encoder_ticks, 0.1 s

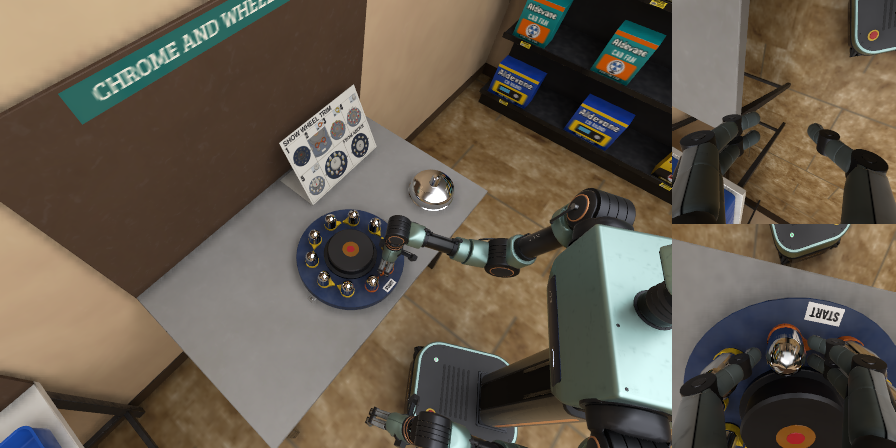R joints 11 3 90 4 -101 -77, 477 -257 84, 0 0 -100, 22 97 0, 53, tips 0 -35 145, 12 34 147, -12 34 147. L joints -12 5 127 4 -94 -12, 413 251 161, 35 0 -94, -91 25 -33, 52, tips 0 35 146, 12 -34 146, -12 -34 146. Torso joints 847. Base. Camera 533 312 1292, 12 -49 -87, -97 -24 0
2172,2086,3073,2088,899,1172,53,0,-35,145,12,34,147,-12,34,147,1908,2100,3491,2090,977,1913,52,0,35,146,12,-34,146,-12,-34,146,847,0,0,2048

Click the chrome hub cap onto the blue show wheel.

2172,2085,3077,2087,895,1172,53,0,-35,145,12,35,147,-12,35,147,1908,2100,3491,2090,977,1914,53,0,34,146,12,-34,147,-12,-34,146,847,0,0,2048
